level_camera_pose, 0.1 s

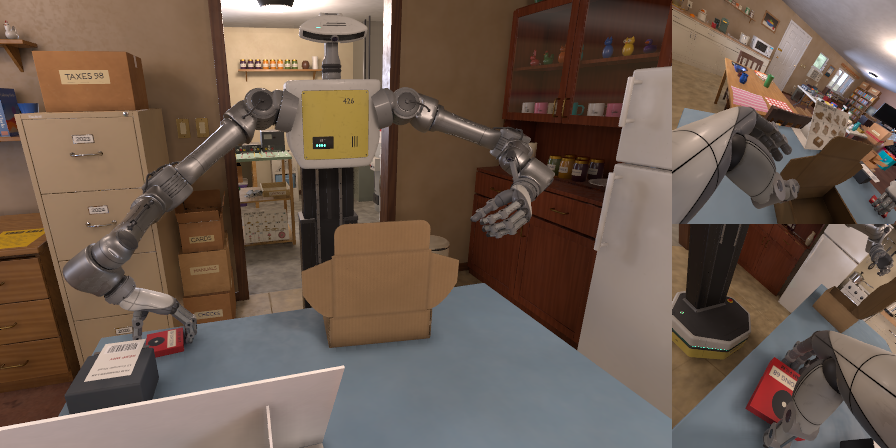R -409 526 782, 0 100 0, 93 0 36, 90, tips 10 -2 134, 25 103 135, 6 106 135, -11 104 131. L 336 279 872, -90 43 -12, -13 0 99, 35, tips 14 -25 134, 25 -77 135, 6 -76 135, -11 -77 131. Base. Camera 542, -1 31 95, 100 2 0
R398632446500600500593500536090t500500500i500500500m500500500r500500500 L584570468410543488487500599035t500500500i500500500m500500500r500500500 B500500500

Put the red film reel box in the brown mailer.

R398632446500600500593500536082t501505500i500495500m500494500r500495500 Li500500501r500501500
